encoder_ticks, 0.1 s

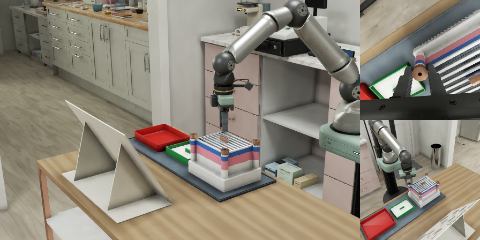R joints 38 36 37 89 -23 63 -149, 585 -120 151, 0 0 -100, 45 89 0, 25. Torso joints 467. Base. Camera 1656 1224 771, -52 -79 -33, -83 56 -2
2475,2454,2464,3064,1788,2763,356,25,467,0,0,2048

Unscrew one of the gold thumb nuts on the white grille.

2477,2452,2467,3063,1788,2767,349,0,468,0,0,2048
